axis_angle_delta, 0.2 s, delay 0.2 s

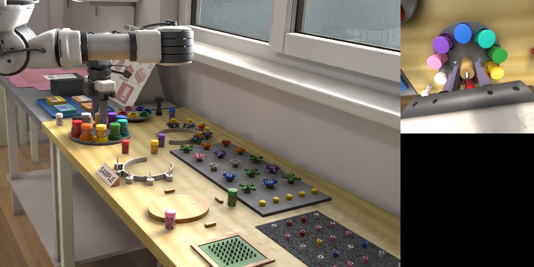R 476 275 55, -1 0 -100, 30 -95 0, 36. Base. Camera 256 -1178 488, 33 89 -31, 94 -33 5

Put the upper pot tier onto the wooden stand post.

position: 0.2 0.1 2.2; rotation: -0.02 0.01 1.00 1.6
base: 0.0 0.0 0.0
